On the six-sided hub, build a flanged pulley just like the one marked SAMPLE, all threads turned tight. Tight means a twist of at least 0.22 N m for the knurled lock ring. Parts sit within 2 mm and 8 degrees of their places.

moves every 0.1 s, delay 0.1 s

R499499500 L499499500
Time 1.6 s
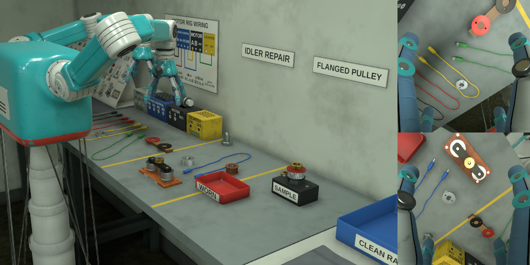C518 R478587629500600501441499581126t500427623i572500623m500572623r428500623e452529561 L451590719500600500559500419126t500573623i573500623m500427623r427500623e395544765

B500500503
B500500511
B499500523
B499500536
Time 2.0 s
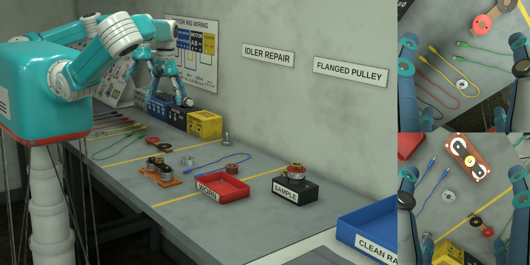C518 R479587632500600501439499579126t500427623i572500623m500572623r428500623e455529563 L450590721500600500562500421126t500573623i573500623m500427623r427500623e392544766

R499498500 B498502546
L500499501 B498503553
L500499501 B498504562
B498505570
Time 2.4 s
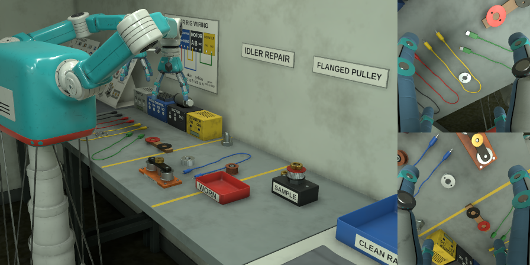C518 R482587648500600501428499569126t500427623i572500623m500572623r428500623e469528577 L440590732500600500573500431126t500573623i573500623m500427623r427500623e377544767

B498507575
R500499501 B498509579
L499499501 B498511580
B498513581
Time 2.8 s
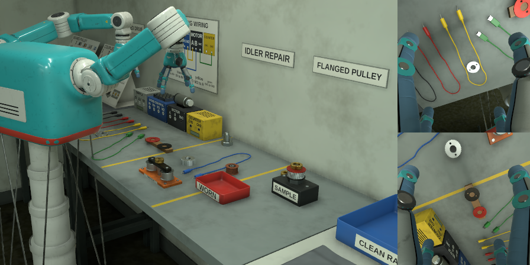C518 R484587673500600501414499552126t500427623i572500623m500572623r428500623e487528601 L424590746500600500586500449126t500573623i573500623m500427623r427500623e355544766

B498516580
B500518578
B501520574
B501521564
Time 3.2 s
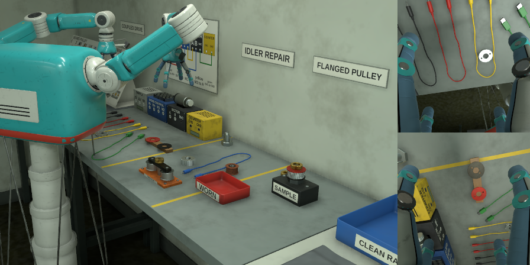C518 R480587698499600501405499531126t500427623i572500623m500572623r428500623e498528628 L405590756500600500595500469126t500573623i573500623m500427623r427500623e333544760

R500499499 B501523552
B501525541
L501499500 B501527529
B501528520
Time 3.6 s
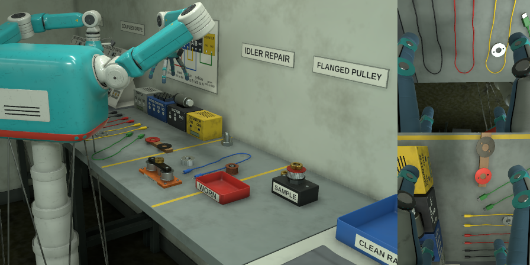C518 R475587714499600500402499518126t500427623i572500623m500572623r428500623e503528647 L393590761500600500598500482126t500573623i573500623m500427623r427500623e321544755

R500499498 B500529509
B494530502
B481530503
B465527522
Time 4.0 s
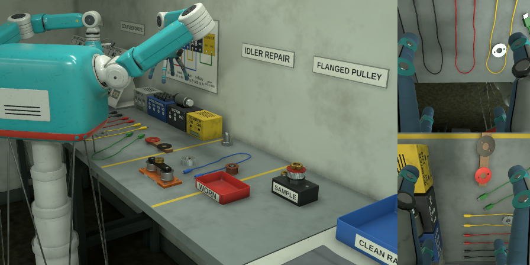C518 R475587708499600500402499521126t500427623i572500623m500572623r428500623e502529640 L395590757500600499598500480126t500573623i573500623m500427623r427500623e322544753

B455525529
R499498497 B452524531
B456523532
B466523532
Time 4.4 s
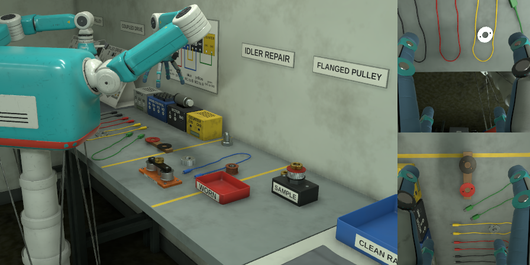C518 R471587689499600501402499520126t500427623i572500623m500572623r428500623e498529622 L390590737500600500598500481126t500573623i573500623m500427623r427500623e318544733

B482523530
hold
hold
hold
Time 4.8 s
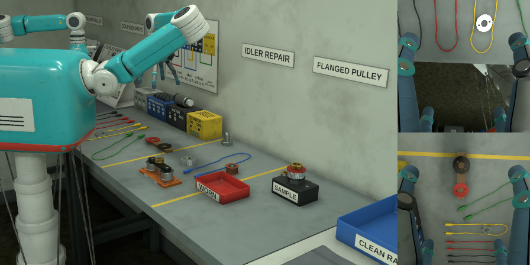C518 R467587692500600500401500515126t500427623i572500623m500572623r428500623e498528625 L384590736500600500599499486126t500573623i573500623m500427623r427500623e312544727

R502498494
hold
hold
L500500502
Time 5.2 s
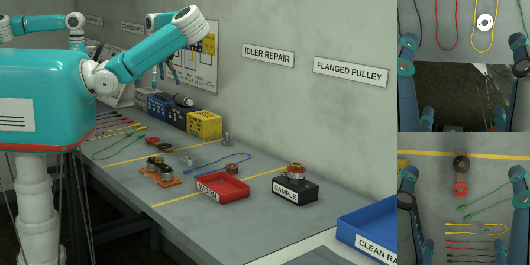C518 R467587691499600500401499515126t500427623i572500623m500572623r428500623e498529625 L384590735500600500599500486126t500573623i573500623m500427623r427500623e312544727

hold
hold
R500507498t500502500i499500500m500499500r501500500 B500500500
R502517499t500510500i490500500m500490500r510500500
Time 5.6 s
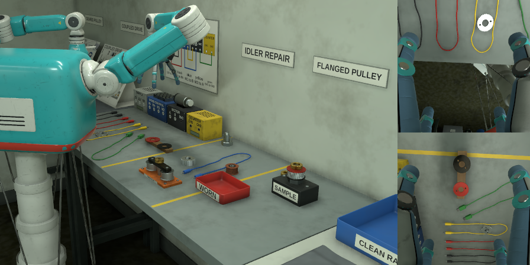C518 R467588690499600501401499515126t500428623i572500623m500572623r428500623e499530625 L384590735500600500599500486126t500573623i573500623m500427623r427500623e312544727

R504527498500501500500t500512500i488500500m500488500r512500500
R505535497t500510499i489500499m500489499r511500499
R505540496t500507499i490500499m500490499r510500499
R505543496500501500500t500506500i489500500m500489500r511500500
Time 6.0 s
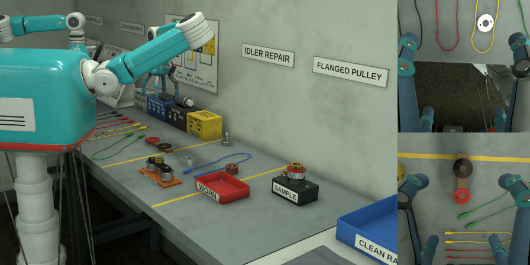C518 R469603690499600500401499516103t500441623i558500623m500558623r442500623e502535626 L384590735500600500599500486126t500573623i573500623m500427623r427500623e312544727

R505544497t500505500i488500500m500488500r512500500
R505542496t500506500i488500500m500488500r512500500
R504538497500501499500t500507500i495500500m500495500r505500500
R503533498t500508500i495500500m500495500r505500500
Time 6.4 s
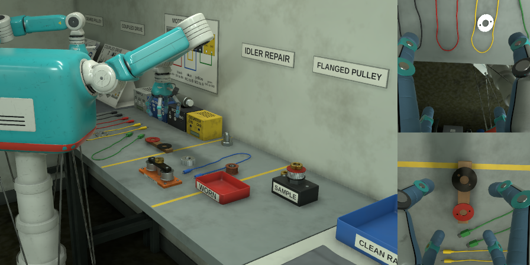C518 R472622688500600500402500517083t500449623i545500623m500545623r455500623e500533632 L384590735500600500599500486126t500573623i573500623m500427623r427500623e312544727

R501524498t500508500
R500516498t500500501i494500499m500494499r506500499
R500507499t500512498i478500495m500478495r522500495
Rt500504500i495500500m500495500r505500500
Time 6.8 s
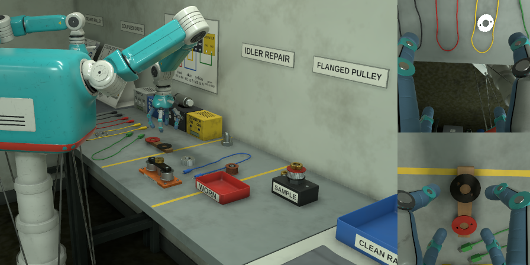C518 R472630688500600500402500518067t500456623i537500622m500537622r463500622e498530639 L384590735500600500599500486126t500573623i573500623m500427623r427500623e312544727

Rt500516497i485500497m500485497r515500497
R500499499t500498501i511500502m500511502r489500502
hold
hold
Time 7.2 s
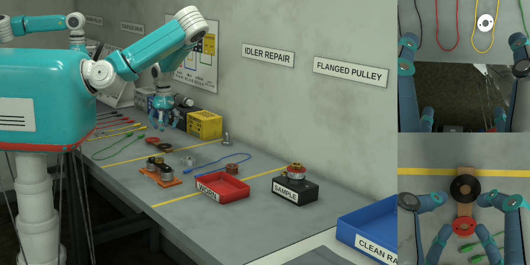C518 R472630688500600500402500518061t500461623i536500623m500536623r464500623e498530639 L384590735500600500599500486126t500573623i573500623m500427623r427500623e312544727

R500506498t500497500
R500515497500501500500
R500524497
R499530498
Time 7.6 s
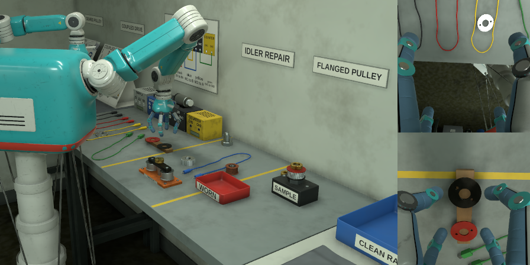C518 R472637687500600500402500519069t500459623i541500623m500541623r459500623e496530645 L384590735500600500599500486126t500573623i573500623m500427623r427500623e312544727

R499528498
R499523498
R500515499500500500500
R500508499
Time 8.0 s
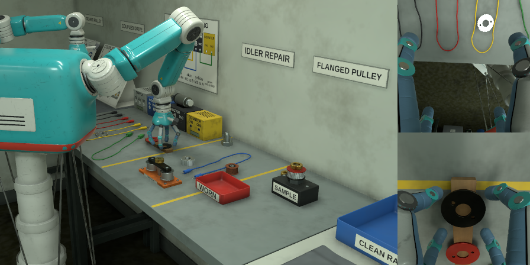C518 R472648687500600500402500519069t500459623i542500623m500542623r458500623e493533656 L384590735500600500599500486126t500573623i573500623m500427623r427500623e312544727

R500502499
hold
hold
hold
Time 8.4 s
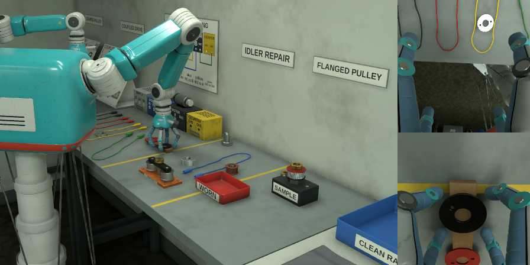C518 R472649687500600500402500519069t500459623i542500623m500542623r458500623e493533657 L384590735500600500599500486126t500573623i573500623m500427623r427500623e312544727

hold
R500498499
R500497499
hold
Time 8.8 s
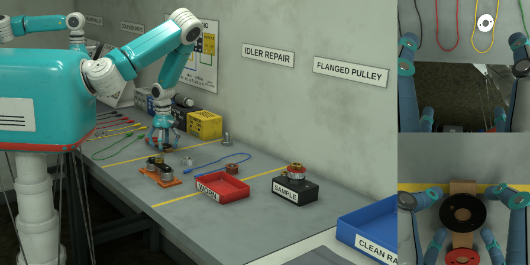C518 R472648687500600500402500519069t500459623i542500623m500542623r458500623e493533656 L384590735500600500599500486126t500573623i573500623m500427623r427500623e312544727

hold
hold
R500500500
R501500500
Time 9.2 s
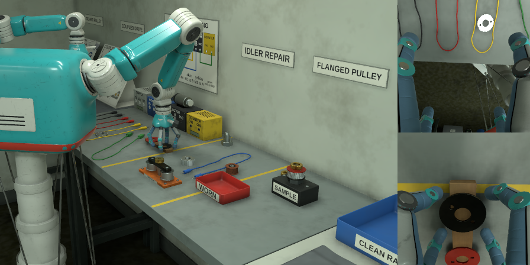C518 R472648687500600500402500519069t500459623i542500623m500542623r458500623e493533656 L384590735500600500599500486126t500573623i573500623m500427623r427500623e312544727

hold
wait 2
Rt500505500i495500500m500495500r505500500
hold
Rt500505500i495500500m500495500r505500500
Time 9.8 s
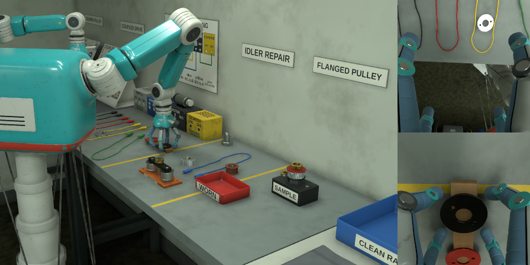C518 R472649687500600500402500519065t500461623i540500623m500540623r460500623e493533656 L384590735500600500599500486126t500573623i573500623m500427623r427500623e312544727

Rt500505500i495500500m500495500r505500500
Rt500505500i495500500m500495500r505500500
Rt500505500i495500500m500495500r505500500
Rt500501500i499500500m500499500r505500500
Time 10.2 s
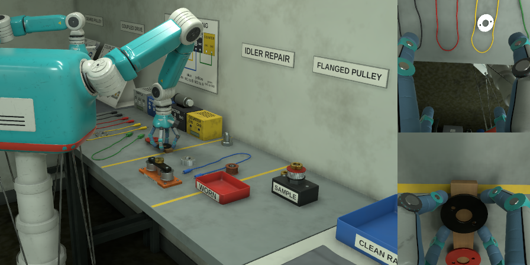C518 R472649687500600500402500519055t500466623i535500623m500535623r466500623e493533656 L384590735500600500599500486126t500573623i573500623m500427623r427500623e312544727

Rt500503499i496500499m500496499r504500499
Rt500507498i490500498m500490498r509500498
Rt500511497i485500496m500485496r513500496
R500493499t500510497r513500496
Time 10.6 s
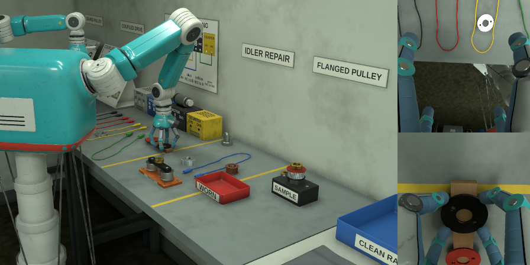C518 R472649687500600500402500519053t500467623i533500623m500534623r467500623e493533656 L384590735500600500599500486126t500573623i573500623m500427623r427500623e312544727

R500484500r513500496
R505473501500499500500
R512464503
R522463507500499500500
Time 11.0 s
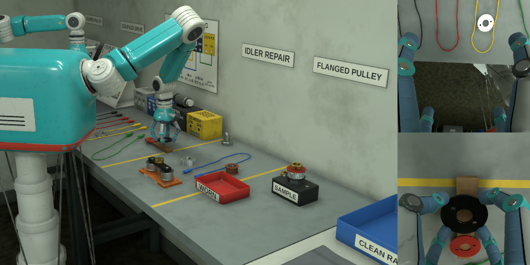C518 R474638688500600500402500518052t500468623i533500623m500533623r467500623e497531645 L384590735500600500599500486126t500573623i573500623m500427623r427500623e312544727

R534468511
R542476513500499500500
R546484515
R549488516499499500500
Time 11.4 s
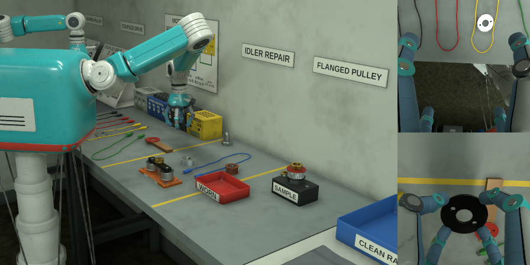C518 R492628694499600500401499517052t500468623i533500623m500534623r467500623e502536633 L384590735500600500599500486126t500573623i573500623m500427623r427500623e312544727

R549490516
R549492516500498499500
R549493516
R547495515
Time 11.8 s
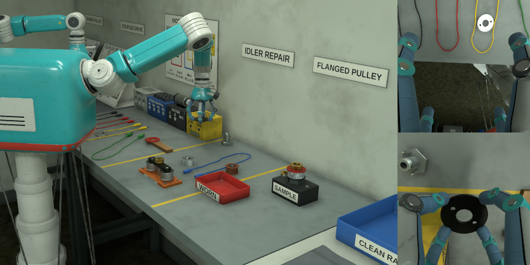C518 R514625701499600499401500515052t500468623i533500623m500533623r467500623e500535639 L384590735500600500599500486126t500573623i573500623m500427623r427500623e312544727

R541498514501499500500
R531502511501498500500
R520507506
R510506502
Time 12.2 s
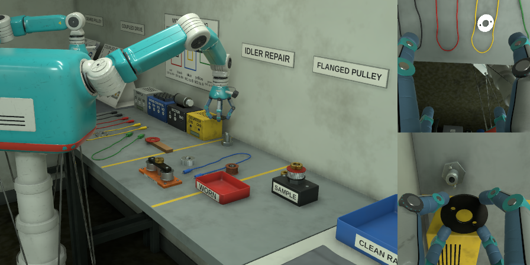C518 R527626705499600500401499513052t500468623i533500623m500534623r467500623e499538649 L384590735500600500599500486126t500573623i573500623m500427623r427500623e312544727

R504502500500500499500
hold
hold
R504505496500511500500
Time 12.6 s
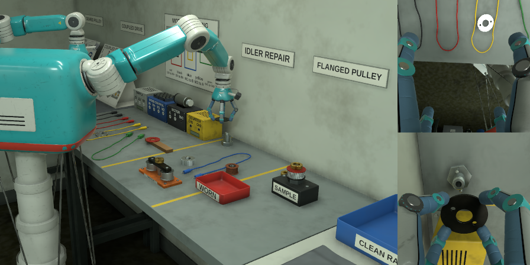C518 R529627705500600500401500513052t500468623i533500623m500534623r467500623e499538650 L384590735500600500599500486126t500573623i573500623m500427623r427500623e312544727

R509511493500524500500
R512517491500535499500
R511520491500541499500
R507516494500538499500e492502518
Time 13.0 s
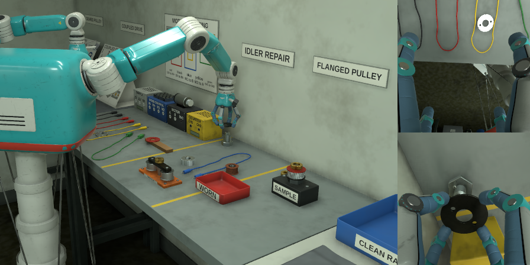C518 R533634702500600500418500558052t500468623i533500623m500534623r467500623e498541653 L384590735500600500599500486126t500573623i573500623m500427623r427500623e312544727

R502511498501529499500e488498524
R500504500501515499500e491497516
R500500499500505500500
hold
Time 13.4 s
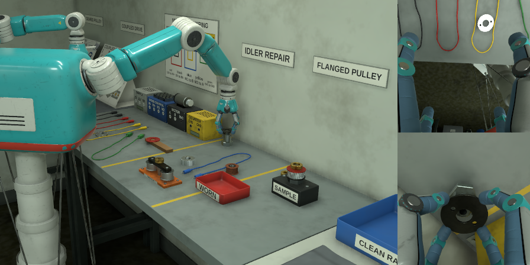C518 R534638702500600500437500578052t500468623i533500623m500534623r467500623e495540660 L384590735500600500599500486126t500573623i573500623m500427623r427500623e312544727

hold
Rt500511496i483501494m501483494r516501495
R499499500500498500500t500518493i474501489m501473489r525501490e497500506
Rt500520492i471501487m501470487r528501488e494499510
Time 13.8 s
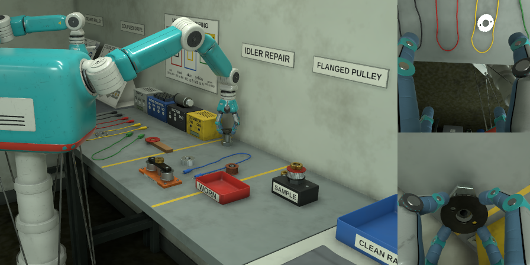C518 R534638702500600500437500577051t500468623i533500623m500533623r468500623e494540661 L384590735500600500599500486126t500573623i573500623m500427623r427500623e312544727

R499500499t500520492m501471487e491498513
R499501499r529501488e490499514
Rm501471488e494500509
R500500499
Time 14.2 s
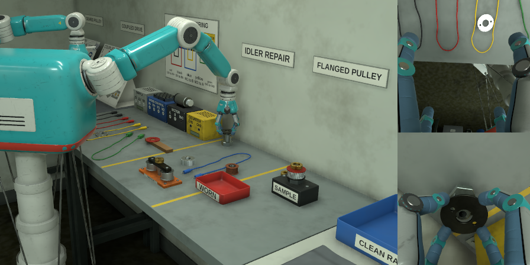C518 R533639702500600500436500577051t500468623i532500622m500533623r468500623e491539666 L384590735500600500599500486126t500573623i573500623m500427623r427500623e312544727

hold
hold
R500498499
hold
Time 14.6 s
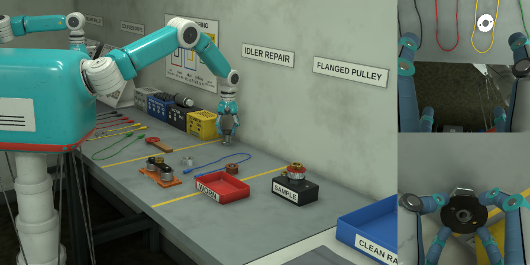C518 R533639702500600500436500577051t500468623i532500622m500533623r468500623e491539666 L384590735500600500599500486126t500573623i573500623m500427623r427500623e312544727

hold
R499499499
R499501498
R499501498
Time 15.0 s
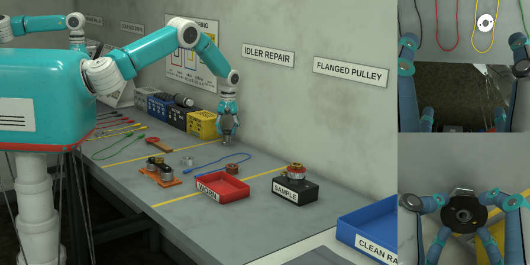C518 R533639702500600500436500577051t500468623i532500622m500533623r468500623e491539666 L384590735500600500599500486126t500573623i573500623m500427623r427500623e312544727

hold
R500499499
hold
hold
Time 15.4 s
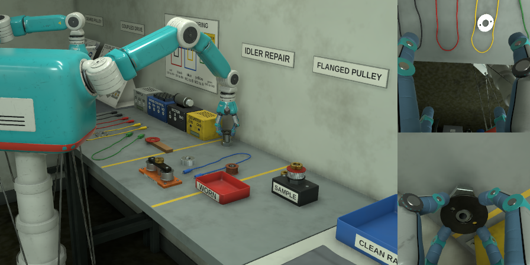C518 R533640702500600500436500577051t500468623i532500622m500533623r468500623e491539665 L384590735500600500599500486126t500573623i573500623m500427623r427500623e312544727

hold
hold
hold
hold
